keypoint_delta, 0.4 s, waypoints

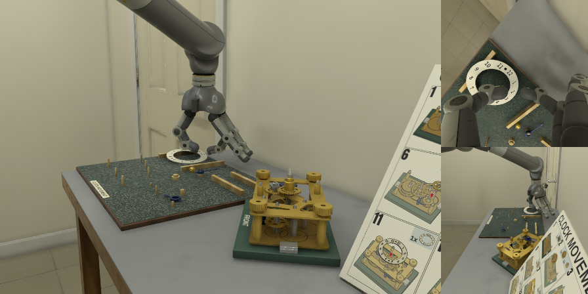R -45 233 957, -2 100 9, 95 4 -31, 22, tips 0 -24 158, 30 115 165, 0 21 160, -30 122 159. Base. Camera 267, 0 22 97, 100 -1 0

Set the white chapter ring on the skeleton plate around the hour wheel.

R500519500505501500496501503t500500500i500507495m500500500r500503497 B500500500
